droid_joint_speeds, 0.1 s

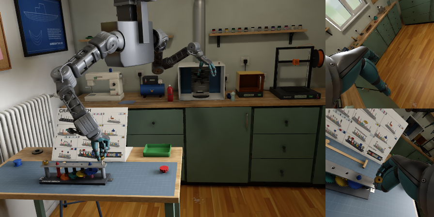R joints -17 62 2 73 95 -92 -133, 270 -567 125, 0 -1 -100, -35 94 -1, 20, tips 15 28 124, 23 63 125, 6 63 125, -10 43 56. L joints -39 28 50 144 56 -81 -1, 303 439 354, 0 0 -100, -100 0 0, 96, tips 15 12 123, 21 -106 124, 4 -106 125, -13 -107 122. Torso joints 570. Base. Camera 1162 -1284 660, -57 77 -28, 81 58 -5

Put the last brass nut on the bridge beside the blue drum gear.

[0.08, -0.03, -0.07, -0.06, -0.03, -0.01, 0.03, 0.95, 0.000, 0.000, 0.000, 0.006, 0.010, 0.004, -0.005, 0.016, -0.001, 0.000, 0.000, 0.000, 0.00, 0.00, 0.00, 0.00, 0.00, 0.00, 0.00, 0.00, 0.000, 0.000, 0.000, 0.000, 0.000, 0.000, 0.000, 0.000, 0.000, 0.000, 0.000, 0.000, 0.000, 0.000, 0.000, 0.00]
